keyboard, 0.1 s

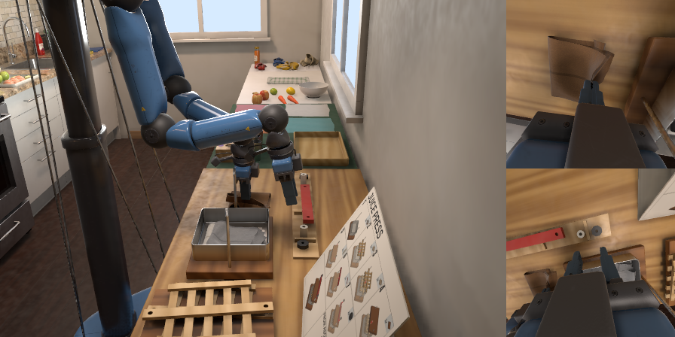R 89 552 1085, 21 98 -1, -12 2 -99, 35. L -39 654 1303, 3 99 13, -18 14 -97, 3. Base. Camera 709, -1 40 92, 100 3 0

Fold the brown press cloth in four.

L> a1 f4 s2 x2
